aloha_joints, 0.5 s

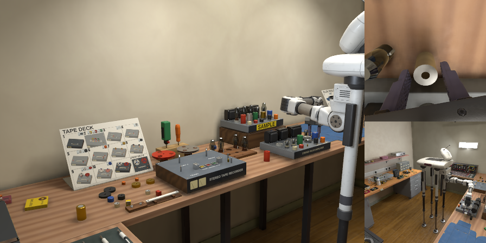R joints 6 94 96 79 -95 -85 -6, 664 -424 56, 0 0 -100, -98 -20 0, 46. Torso joints 603. Base. Camera -560 1444 610, 81 -55 -21, -57 -82 -3
[0.098, 1.644, 1.670, 1.381, -1.663, -1.487, -0.106, 0.41, 0.603, 0.000, 0.000, 0.000]

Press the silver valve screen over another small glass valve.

[0.099, 1.620, 1.681, 1.381, -1.641, -1.470, -0.104, 0.41, 0.603, 0.000, 0.000, 0.000]
